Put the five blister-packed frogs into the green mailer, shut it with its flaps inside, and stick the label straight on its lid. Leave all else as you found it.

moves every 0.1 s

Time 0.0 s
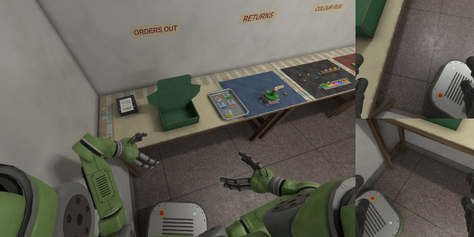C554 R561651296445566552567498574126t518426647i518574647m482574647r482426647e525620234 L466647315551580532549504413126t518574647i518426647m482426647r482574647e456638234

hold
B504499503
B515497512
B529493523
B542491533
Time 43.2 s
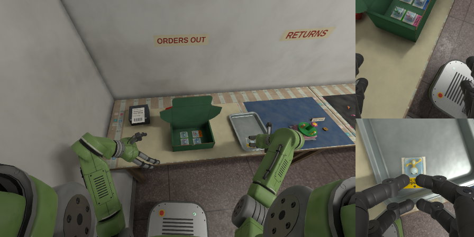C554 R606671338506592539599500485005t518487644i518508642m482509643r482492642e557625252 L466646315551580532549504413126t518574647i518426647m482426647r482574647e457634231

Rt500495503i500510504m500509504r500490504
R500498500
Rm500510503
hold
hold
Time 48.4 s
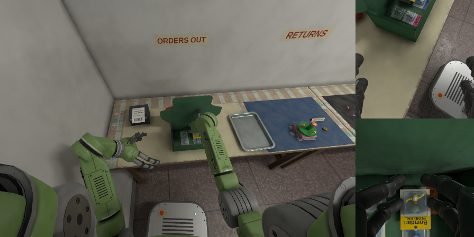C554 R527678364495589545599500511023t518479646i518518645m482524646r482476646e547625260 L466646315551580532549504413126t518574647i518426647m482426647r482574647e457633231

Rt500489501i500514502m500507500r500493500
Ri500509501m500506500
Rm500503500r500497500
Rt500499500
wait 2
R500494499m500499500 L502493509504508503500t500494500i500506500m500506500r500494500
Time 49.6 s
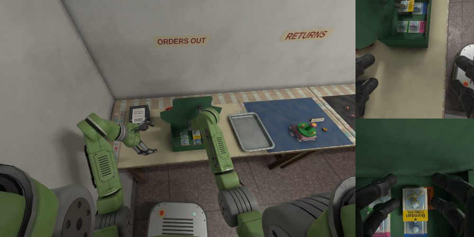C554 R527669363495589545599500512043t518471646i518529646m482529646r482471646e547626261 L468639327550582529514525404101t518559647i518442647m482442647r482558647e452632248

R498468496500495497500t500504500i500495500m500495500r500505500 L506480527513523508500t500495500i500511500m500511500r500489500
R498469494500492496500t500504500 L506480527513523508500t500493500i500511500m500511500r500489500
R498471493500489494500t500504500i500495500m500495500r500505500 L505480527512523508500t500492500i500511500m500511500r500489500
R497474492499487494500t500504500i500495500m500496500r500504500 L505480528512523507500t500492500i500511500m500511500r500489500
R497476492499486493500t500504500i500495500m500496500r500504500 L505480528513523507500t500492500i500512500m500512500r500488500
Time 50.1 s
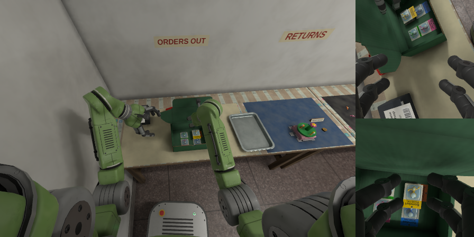C554 R526654361495589545596492527031t518476646i518523646m482524646r482477646e547622262 L471630342550583525471543415074t518549647i518459647m482459647r482541647e449623265

R497477492499486493500t500504500i500495500m500496500r500504500 L505480528513524507500t500491500i500512500m500512500r500488500
R497478492500487493500t500504500i500495500m500496500r500504500 L505480528512524507500t500491500i500512500m500512500r500488500
R497478491500487493500t500504500i500495500m500496500r500504500 L505480527512523507500t500490500i500513500m500513500r500487500
R497478491500486493500t500504500i500495500m500496500r500504500 L506480527513523507500t500488500i500506500m500506500r500494500
R497477491499486494500t500504500i500495500m500496500r500504500 L505480528513524507500t500488500i500506500m500506500r500494500
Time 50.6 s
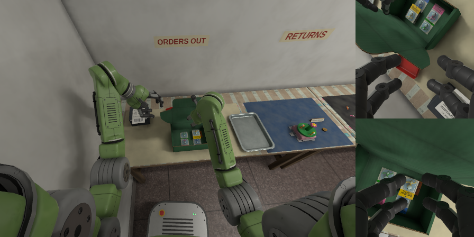C554 R524642356496590544585480549018t518482646i518516646m482518646r482482646e546618262 L474620357549585521434552446042t518534647i518476647m482476647r482524647e449611281

R497478492499486494500t500504500i500495500m500496500r500504500 L505480528512524506500t500487500
R497479492499486493500t500504500i500495500m500496500r500504500 L505480528512524506500t500496499i500509498m500509498r500491498
R497479493500486493500t500504500i500495500m500496500r500504500 L505480527512524505500t500486495i500523491m500523491r500477491
R497479494500487494500t500504500i500495500m500496500r500504500 L505481527512523505500t500497499i500503499m500503499r500497499
R497480495499487494500t500504500i500495500m500496500r500504500e497495510 L505482525512523505500t500488497i500511496m500511496r500489496
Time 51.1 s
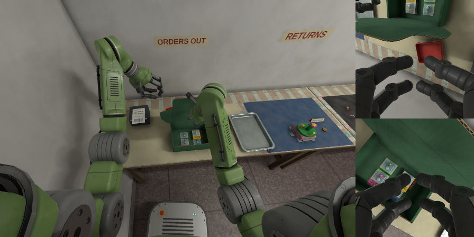C554 R523632353496591542569472567006t518488646i518510647m482513646r482487646e545614263 L476611370549586517415551486013t518519645i518490643m482490643r482510643e449597296

R497481497499486494500t500504500i500495500m500495500r500504500e496494511 L505485522512524505500t500504502i500487504m500487504r500513504e501488514
R497481500500486494500t500504500m500495500r500505500 L504489518512524505500i500490503m500490503r500510503
R497482501500486494500t500504500m500495500r500505500 L502493515512524505500
R497483503500486494500t500504500m500496500r500505500 L501498509512524504500t500502501
R497483505500486493500t500503498i500493497m500496498r500504498 L500502504512524504500
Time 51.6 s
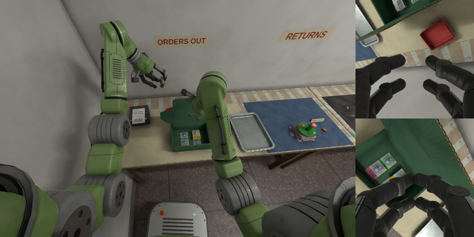C554 R521622353495591541544466583000t518493647i518506647m482507647r482493647e543610268 L477606381548587513417540538025t518521646i518480646m482480646r482520646e450588305

R497484507499487493500t500504498m500494497r500505497 L499507498511524504500
R497485509499486494500t500504498r500505497 L499512494511525504500
R497485511500486494500 L498517489511525504500
R497487512500486494500 L497520485511524504500
R497488514500487494500 L496524481511524503500
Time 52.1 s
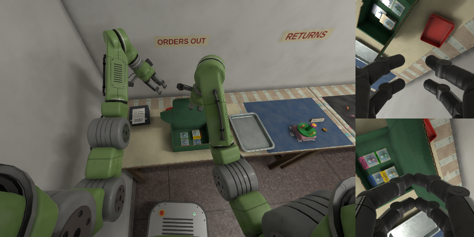C554 R519615359496592539518463591000t518493647i518505647m482506646r482494646e540604276 L477613378546588510440523577025t518521646i518479646m482479646r482521646e450590301

R497488515500487495500m500495498 L496526478511525503500
R496488517500487495500 L495527478510525503500
R497490517500487495500 L495526479510525503500
R497491514501489495500t500503498i500494497 L496524481509523502500
R498494510501492497500 L497520483508519502500
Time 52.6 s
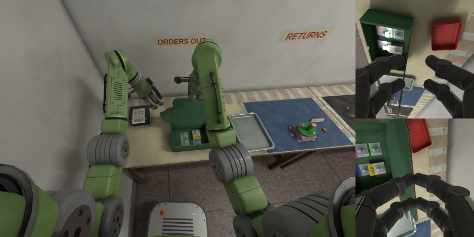C554 R517610367496593537494463593000t518493646i518505647m482506646r482494646e538598285 L474627368546589506478504598025t518521646i518479646m482479646r482521646e450598291

R499496505501496498500i500495497 L499512489505511501500
Ri500495498r500504498
R501499498500499500500m500496498 L501499498500501501500
Rt500503499i500495498 L500499499
hold
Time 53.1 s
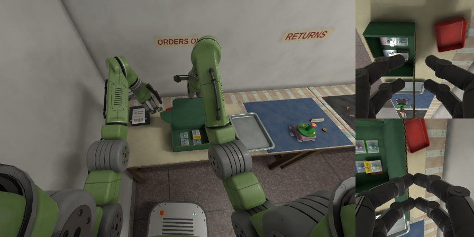C554 R517609369496593537489463592000t518493646i518505647m482506646r482493646e538598287 L474630365545589506489499599025t518521646i518479646m482479646r482521646e450599289

hold
hold
L501498498
Ri500496498
hold
hold
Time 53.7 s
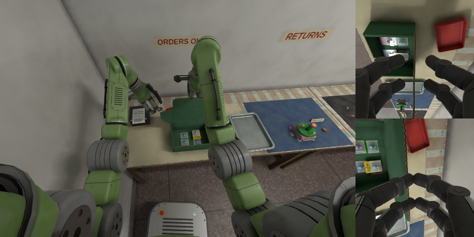C554 R517609369496593537489463592000t518493646i518505647m482506646r482493646e538598287 L474629365545589505489500599025t518521646i518479646m482479646r482521646e450599289

R501509499 L500500498
R502519499500501500500
R502520499t500502499 Le500498500
R501514497 L501499498
R501508491 L501500498501500500500
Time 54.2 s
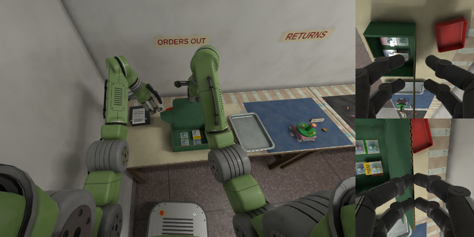C554 R517615369496593537490463592000t518492646i518505647m482506646r482493646e538603285 L474630365545589505488500599025t518521646i518479646m482479646r482521646e450599288

R502505485501500501500r500503498 L501500498
R502504481m500497498 L501500498
R502506479502500500500 L501500498
R502510477504500500500
R502513476505500500500 L501500499
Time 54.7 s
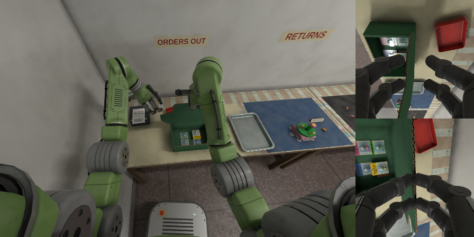C554 R518617361495591541490459591000t518492646i518505646m482506645r482493645e540608276 L474630365545589506489499599025t518521646i518479646m482479646r482521646e450599288

R503518476506500500500i500494499 L501500499501500500500
R502524478508500500500t500505498i500492498m500494498r500507498
R502531482509500500500i500491498 L500501499
R501535488510500500500
R501531494510500500500t500505498m500494498
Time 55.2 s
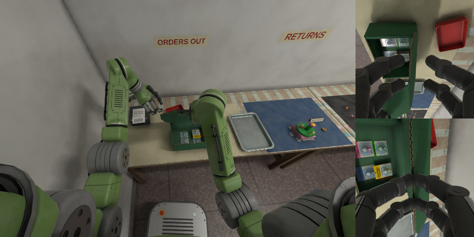C554 R519627351494583556492444582000t518493646i518503645m482504645r482494646e545623259 L474630365545589507489498599025t518521646i518479646m482479646r482521646e450600288

R500524497509500500500i500492497r500507497 L500500500501500500500
R500514498i500492497r500508497e504516487 L501500498
R500504498e500507499 L501500497
R500490501496500500500t500506498m500492497e494496517
R499477505491500499500 L500499499501500500500
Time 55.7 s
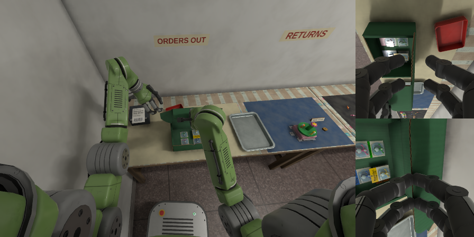C554 R519631350493579561492439578000t518494646i518502646m482505646r482493646e547627255 L474629364545589508489497599025t518521646i518479646m482479646r482521646e450600287

R499467509486500499500t500501499i500498498m500498499r500503498 L500501499
R502463511484500499500t500491501i500510500m500508501r500493500 L500501499
R515465510484499501500t500485501i500518500m500515501r500487500
R530475506485498505500t500487501m500514501r500487501 L501499498
R544486502488497508500t500492500e519473517 L502499497
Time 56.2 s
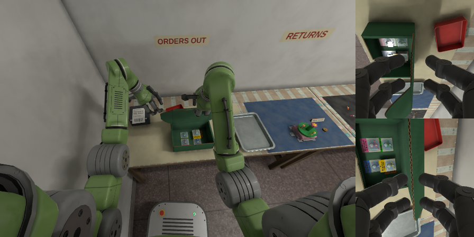C554 R523617354493591541491459591013t518484647i518513646m482514646r482486646e545607272 L475630364545589508489496599025t518521646i518479646m482479646r482521646e450601285

R551494501490497510500 L502500497501500500500
R553501504490497511500m500502500r500498500e525483515 Le500503499
R550506509489497512500
R544514517488497512500
R538521524488497512500 L500501499
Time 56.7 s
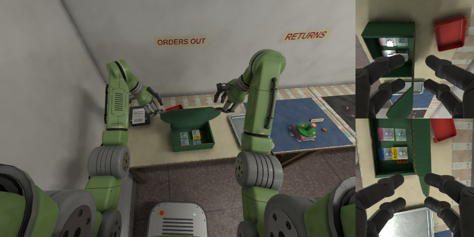C554 R550618359471594518492479597025t518479647i518520646m482521647r482479647e557597281 L475631364545589509489496599025t518521646i518479646m482479646r482521646e450602286

R529527529489497512500
R521529531491497511500
R514526526493498508500 L500499498501500500500
R508520519495498505500 L500499497
R502511509
